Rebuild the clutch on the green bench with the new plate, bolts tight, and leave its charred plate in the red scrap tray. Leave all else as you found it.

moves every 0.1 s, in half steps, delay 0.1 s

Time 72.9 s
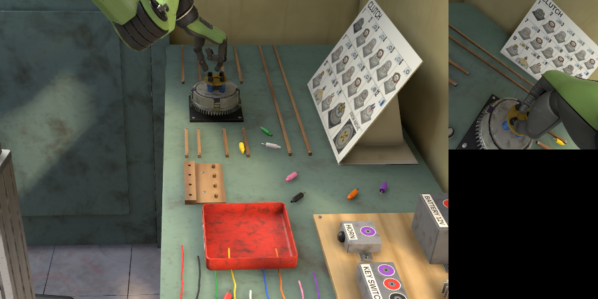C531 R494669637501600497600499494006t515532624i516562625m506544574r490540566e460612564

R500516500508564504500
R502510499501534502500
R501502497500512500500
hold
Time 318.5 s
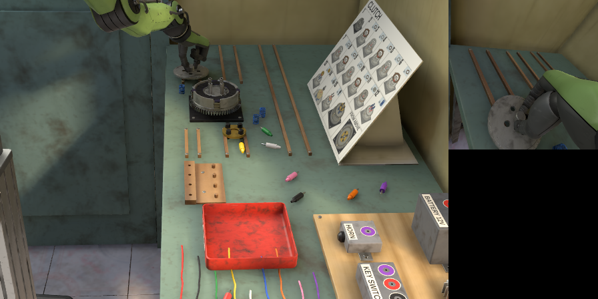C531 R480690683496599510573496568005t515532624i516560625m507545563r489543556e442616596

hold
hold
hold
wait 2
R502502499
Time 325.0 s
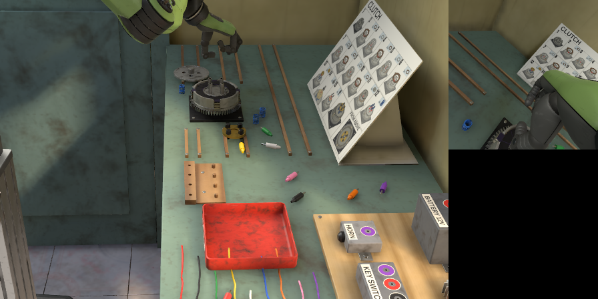C531 R503667647509600501596491525016t516524606i518567606m506544572r490540564e462610568

R537504441495524493500r500500502
R528508456497518495500
R518512473499512498500
R509514484500508500500
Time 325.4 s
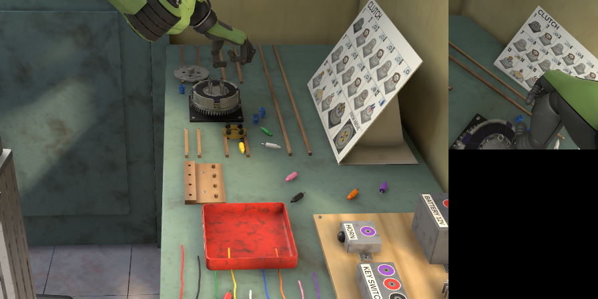C531 R510668635513599497599487510021t516522606i517572607m506543574r490540566e466606562

R503516493501506502500
R501514497
R500508500
R499502503500500500500
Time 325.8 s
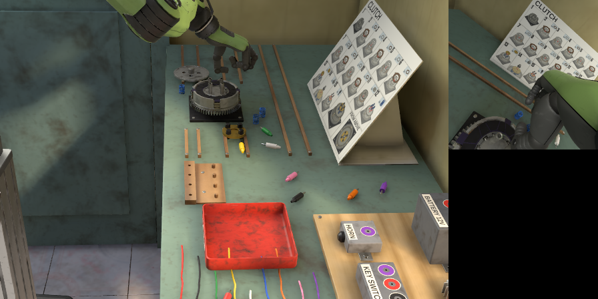C531 R511672634512599497599488506021t516522606i517572607m506543574r490540566e466607562

hold
hold
R500506500500500500500
R500512500499500503500
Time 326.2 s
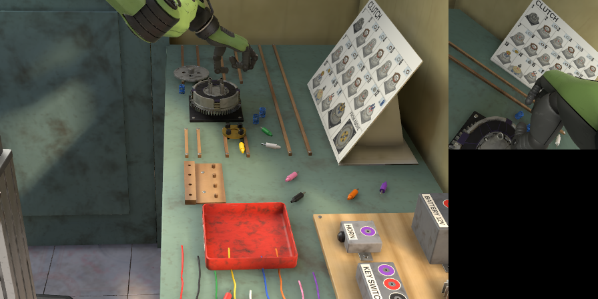C531 R511672634511599497599489506021t516522606i517572607m506543574r490540566e465607563

R500520500
R500526500501498504500
R499532498501498504500
R499534498501500504500
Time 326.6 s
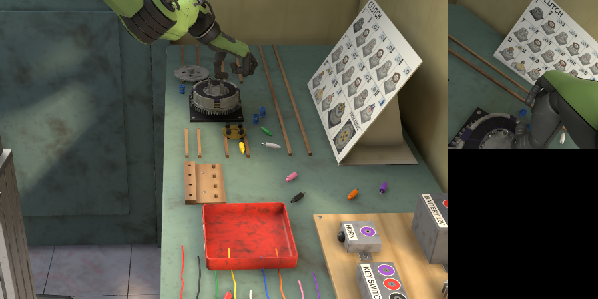C531 R511676634509600497599491507021t516522606i517572607m506543574r490540566e464608564

R500530500501500504500
R498528501501500504500
R500524500
R500520500501498502500
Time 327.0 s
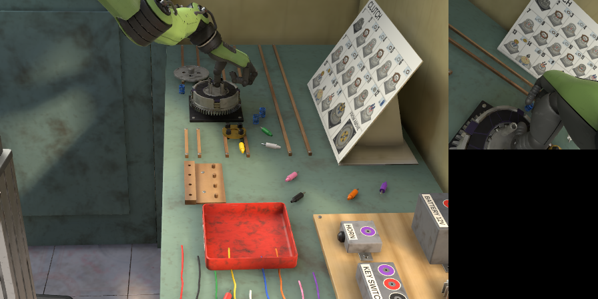C531 R510683634505600498600495507021t516522606i517572607m506543574r490540566e462610566

R500514500501498502500
R499508498
R500504500
hold
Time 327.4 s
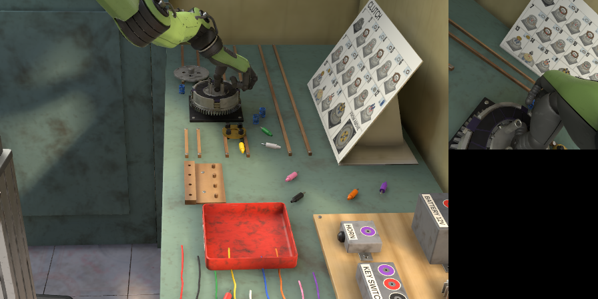C531 R510685634504600498600496508021t516522606i517572607m506543574r490540566e461611567

hold
Rt501499501
Rt501503501i500496500
Rt502508501i501492500
Rt501502500i500498499m500500499r500500499
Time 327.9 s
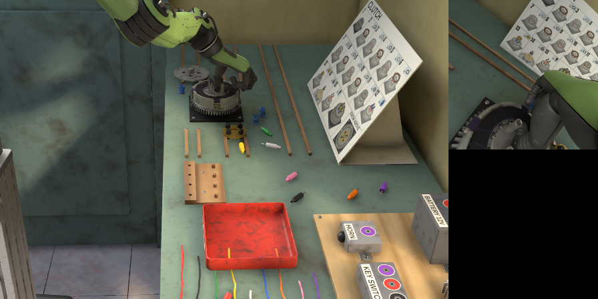C531 R510685634504600498600496508018t516523606i517570607m506543574r490540566e460611567

Rt501505499i501496498m500500497r500500497
Rt501506498i501494497m500500497
Rm500500497r500500497
Rt501506499m500500497r500500497
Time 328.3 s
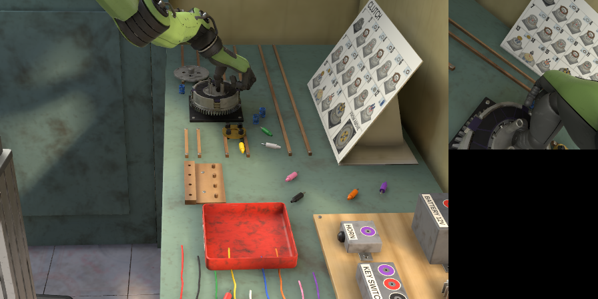C531 R510686634504600498600496508013t517527605i517567606m506543571r490540563e460611567

Rt501507498i501493498m500500497
Rm500500497r500500497
R502500499t501507498m500500497
Rm500500497r500501497
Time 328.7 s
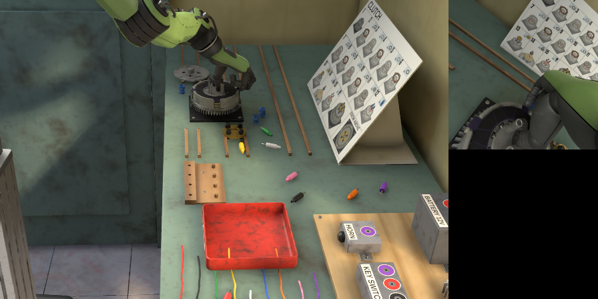C531 R510685634504600498600496508012t517528606i517567607m506543568r490540560e460611567

R502498499
R502496499m500501497r500501498
R502492499
R500486500501502497500
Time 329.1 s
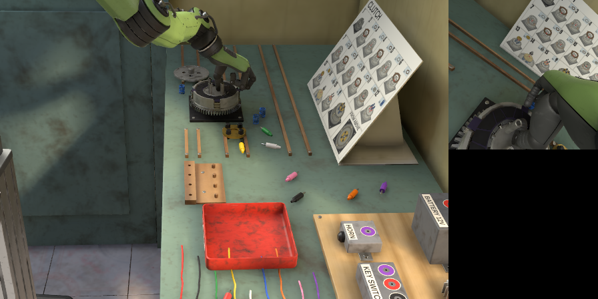C531 R510685634505600498600496508013t517527606i517566607m506544564r490541557e461611567

R500476500m500501499r500501499
R500468500499500496500
R500458500498500494500
R500454500498502494500t500509496i501492497r500501499
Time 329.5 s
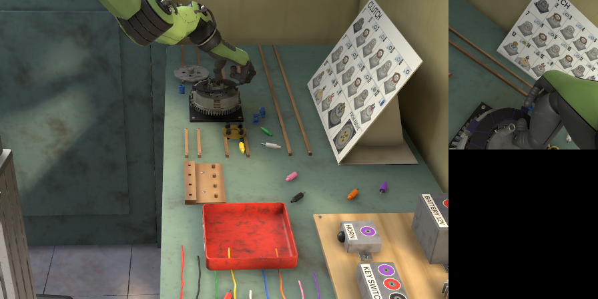C531 R511678634508600498599492507013t518527607i517566607m506545563r490542556e463609564

R498454501498502494500
R497458499498502494500
R497468499499500496500
R500478500499500496500
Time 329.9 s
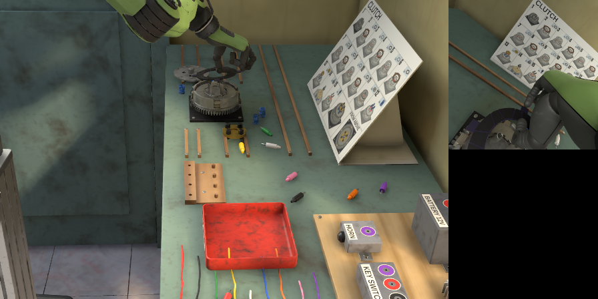C531 R510670634512599497599488506013t517527607i517566607m506545563r490543555e466606562

R500488500
hold
hold
hold
B497500500
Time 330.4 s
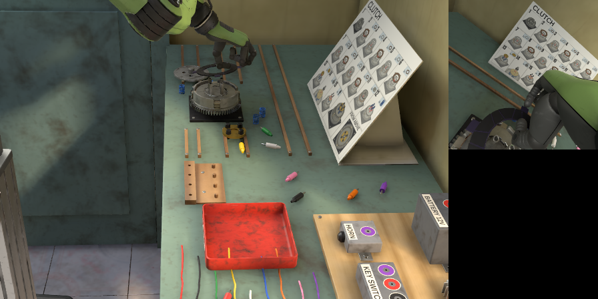C531 R511668634513599497599487506013t517527607i517566607m506545563r490543555e467606562

B489500500
B477500500
B465500500
B454500500
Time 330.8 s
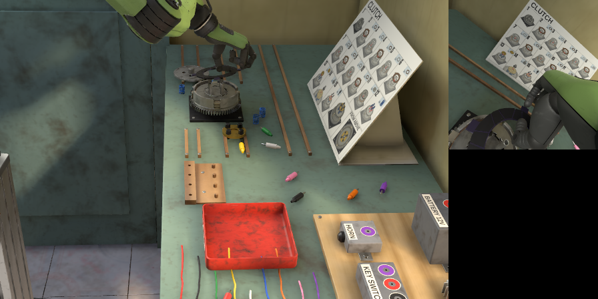C531 R510669629513599496599487506013t517527607i517566607m506545563r490543555e466606558

B445500500
B438500500
B434500500
B432500500
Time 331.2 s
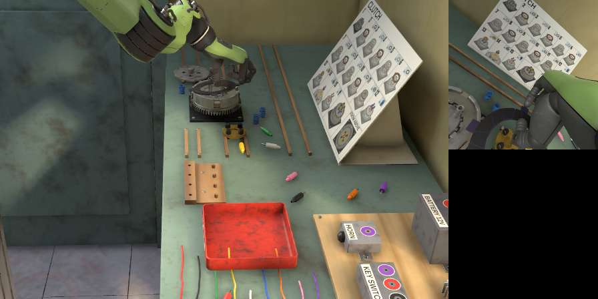C531 R509668605513599497599487506013t517527607i517566607m506545563r490543555e466606536

B432500500
B435500500
B440500500
B448500500
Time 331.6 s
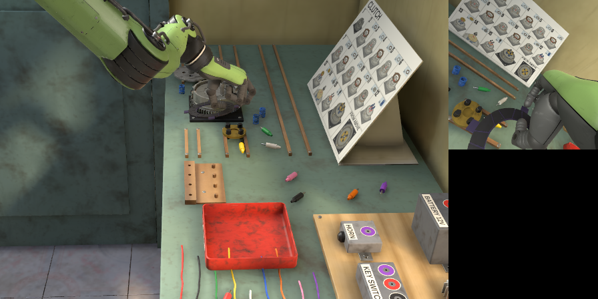C531 R508668573513599497599487506013t517527607i517566607m506545563r490543555e464606502

B457500500
B468500500
B480500500
B492500499
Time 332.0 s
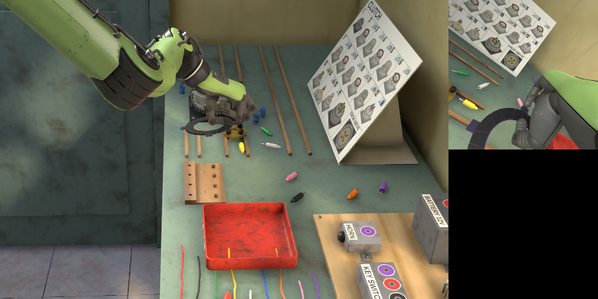C531 R508668559513599497599487506013t517527607i517566607m506545563r490543555e464606488

B499500490
B501500473
R501502502 B501500454
R503500493 B500500440
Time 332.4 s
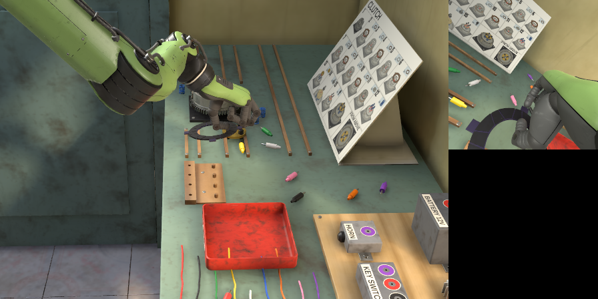C531 R511669553513599496599487502013t517527607i517566607m506545563r490543555e464606485

B500500433
B500500431
R498500501 B500500436
B500500447
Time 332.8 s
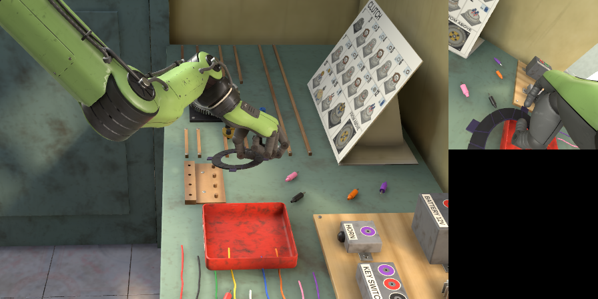C531 R525669518512599493597487480013t517527607i517566607m506545563r490543555e464606461

B500500463
R498498501 B500500481
R498498504
hold
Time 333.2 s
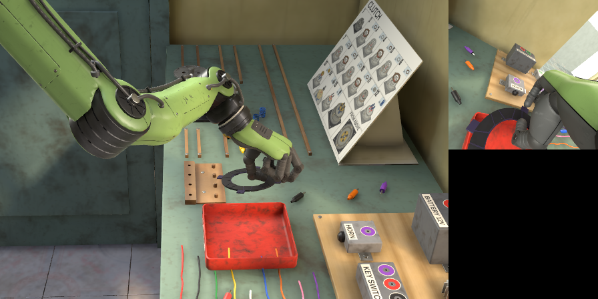C531 R528669506512599493596487473013t517527607i517566607m506545563r490543555e463606453

hold
hold
R500500500
hold
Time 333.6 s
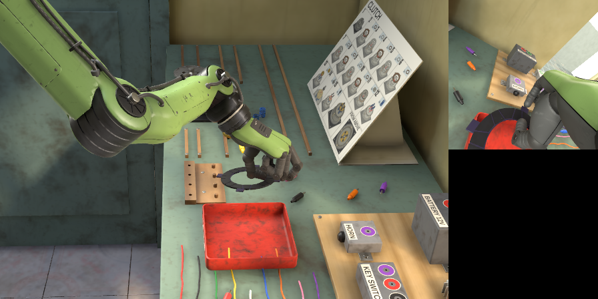C531 R528668507512599493596487474013t517527607i517566607m506545563r490543555e463606454

hold
R496504488500512500500
R492512471502524499500t499509496
R487520453503538498500
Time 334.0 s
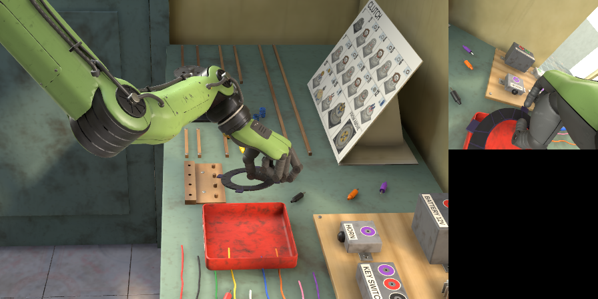C531 R527669506511599492594487469013t517527607i517566607m506545563r490543555e462606454

R485528443503546498500
R486542444503546501500
R490556454504538502500
R495574472506524505500
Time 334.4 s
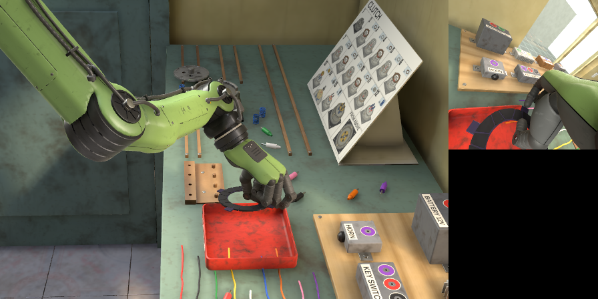C531 R524676495509599492580487442013t517527607i517566607m506545563r490543555e460608454

R498582487508510509500
R498576497508502509500
R497560499507500507500
R500538500505500504500
